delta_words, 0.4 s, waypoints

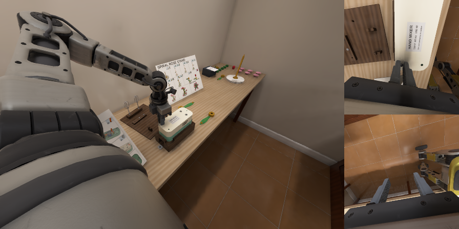R 346 205 -22, 0 100 0, -71 0 -71, 60. L -52 398 390, 0 100 0, 56 0 -83, 8. Base. Head 45 42. Camera 550, 0 67 74, 100 0 0

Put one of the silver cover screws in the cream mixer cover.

R right 0 L tipaway 0 open 15 B500500500 E499500
